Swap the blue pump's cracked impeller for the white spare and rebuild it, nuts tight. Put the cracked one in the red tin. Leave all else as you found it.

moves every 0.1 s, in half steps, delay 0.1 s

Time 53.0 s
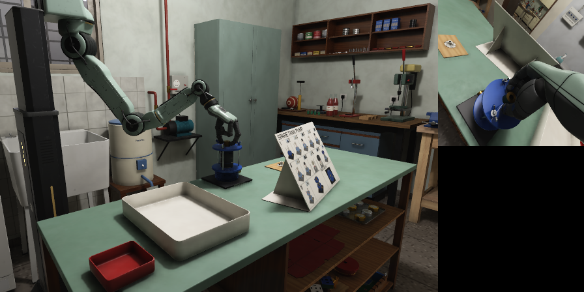C513 R511567574500600500590500456036t519529648i531584650m508584650r487548580e406549586

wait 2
R500502500
hold
Rt500501500i500498500m500499500
Rt500504500i500495500m500495500
hold
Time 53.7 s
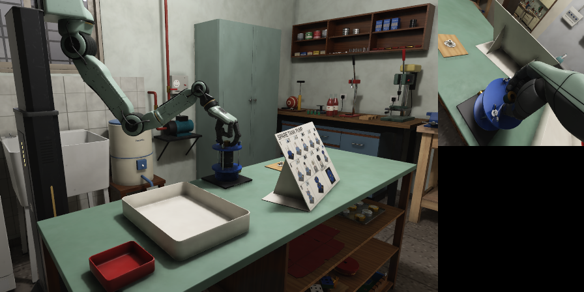C513 R511568574500600500590500456035t519529648i531583650m508583650r487548580e405550586

Rt500504500i500494500m500495500
Rt500504500i500494500m500495500
Ri500494500m500499500
Rt500504500i500494500m500501500
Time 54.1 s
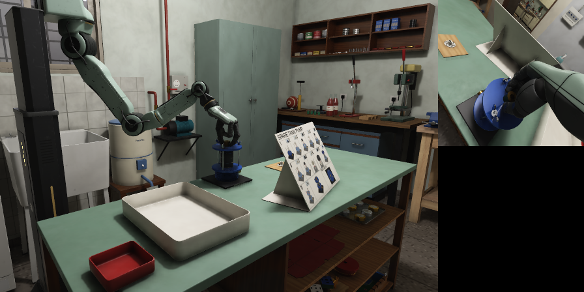C513 R511568574500600500590500456025t520533648i531577650m508578650r487548580e406550586

Rt500499500i500494500
Rt500504499i500497499m500496499
Rt501515496i499493497m499491497r500500497
Rt503526492i498489495m499488495r500500496
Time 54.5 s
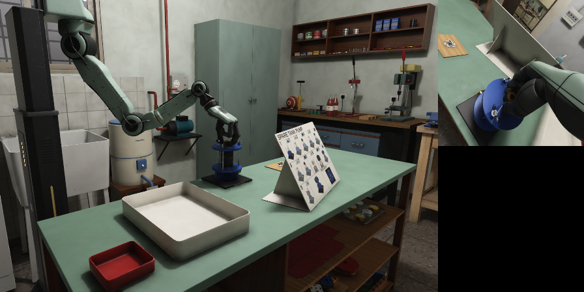C513 R511567574501600500590500456023t519533649i531572651m508578650r487548580e406550586

Rt503527491i498488495m499488495
Rt503527491i497487496m500487495r500500496
hold
Rr500500497
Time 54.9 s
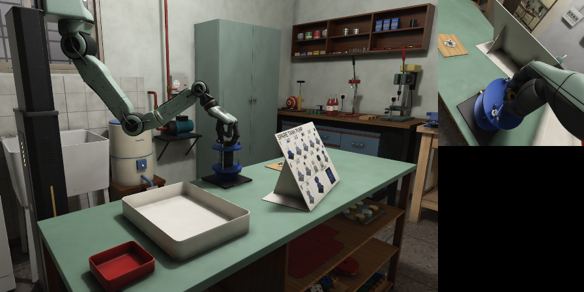C513 R511568574500600500590500456019t519536648i531571649m508576649r487548575e406550586

Rr500501497
hold
R500500500r500501497
R500498500
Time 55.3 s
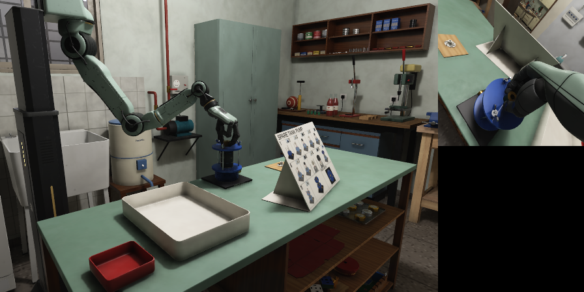C513 R511568574500600500590500456019t519536648i530571650m508576649r487549571e405550586

R502494498m499487495r500501497
R502490498
R502486498
R502484500i498487495r500501499
